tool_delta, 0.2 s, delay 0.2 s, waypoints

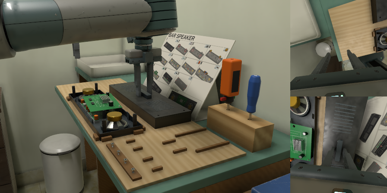R -6 305 995, 1 100 0, 90 0 45, 35. L -337 215 1334, 1 100 0, 33 0 -95, 70. Base. Camera 1167, 0 31 95, 100 1 0

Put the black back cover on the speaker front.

R500492447500500500475 L500500500500499500500 B500500500
